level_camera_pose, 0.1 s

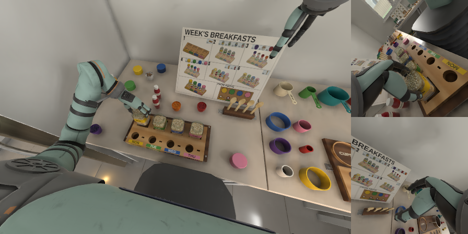R 258 179 294, 0 100 0, 75 0 66, 63, tips 12 1 105, 18 77 106, 3 77 105. L -165 418 251, 0 100 -1, -97 1 24, 48, tips 13 -9 104, 18 -69 105, 4 -70 105. Base. Head 13 52. Camera 1324, -3 87 48, 100 3 0
R565545324500600500575500566063t500500500i500500500m500500500 L459605313500600499403501524048t500500500i500500500m500500500 B500500500 E500500

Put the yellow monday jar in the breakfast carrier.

Rt500499500 L459606313500600499403501524033t503465490i499523495m500514497
